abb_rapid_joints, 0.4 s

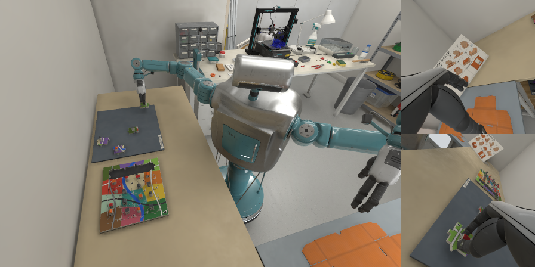R joints 112 124 -89 78 123 -96 -89, 202 -642 868, 0 0 -100, 69 72 0, 1, tips 15 35 124, 16 58 126, 7 44 70. L joints 65 106 3 115 111 -97 25, 360 421 1127, 0 0 -100, -100 0 0, 96, tips 15 12 123, 21 -106 124, 4 -106 125. Torso joints 159. Base. Camera 863 223 1578, -62 -40 -68, -58 81 5
T_ROB_R: MoveAbsJ [111.5,124.2,-88.8,77.7,122.8,-96.0,-89.4], vmax, fine, tool0;
T_ROB_R: g_MoveTo 1.2;
T_ROB_R: Set_thumb [15.3,34.8,124.3];
T_ROB_R: Set_index [15.8,58.3,125.7];
T_ROB_R: Set_middle [6.6,43.6,69.9];
T_ROB_L: MoveAbsJ [64.9,105.6,3.0,115.5,110.6,-96.8,25.5], vmax, fine, tool0;
T_ROB_L: g_MoveTo 96.0;
T_ROB_L: Set_thumb [15.1,12.0,123.1];
T_ROB_L: Set_index [21.2,-105.7,124.2];
T_ROB_L: Set_middle [4.1,-106.2,125.3];
Set_torso [159.0];
Set_base [0.0,0.0,0.0];

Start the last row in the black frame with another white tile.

T_ROB_R: MoveAbsJ [111.8,123.6,-85.2,96.7,123.7,-89.1,-71.8], vmax, fine, tool0;
T_ROB_R: g_MoveTo 0.0;
T_ROB_R: Set_thumb [16.2,42.6,122.4];
T_ROB_R: Set_index [17.0,50.5,123.5];
T_ROB_R: Set_middle [6.6,43.7,65.9];
T_ROB_L: MoveAbsJ [65.1,105.5,2.7,115.6,110.5,-96.8,25.5], vmax, fine, tool0;
Set_base [-0.1,0.0,0.0];
